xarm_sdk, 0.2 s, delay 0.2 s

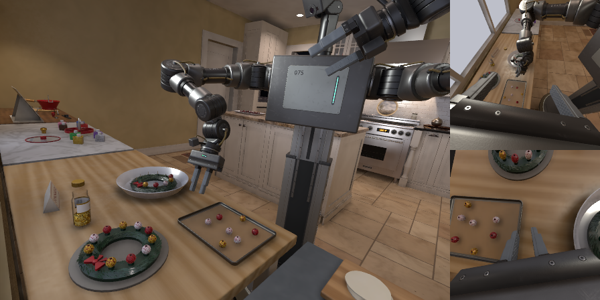R 515 -242 75, 47 2 -88, 6 -100 0, 26. L 465 64 477, -7 -83 -56, -95 23 -22, 110. Camera 1078 147 389, -85 -46 -25, -49 87 9
right.set_servo_cartesian([515.4, -241.5, 74.7, 179.8, -28.3, 3.4])
right.set_gripper_position(199)
left.set_servo_cartesian([465.4, 63.7, 477.3, -158.1, -53.2, -121.7])
left.set_gripper_position(850)

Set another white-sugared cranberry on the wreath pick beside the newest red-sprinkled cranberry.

right.set_servo_cartesian([548.6, -170.3, 56.3, 180.4, -28.7, 10.2])
left.set_servo_cartesian([465.3, 63.8, 477.2, -158.0, -53.2, -121.8])
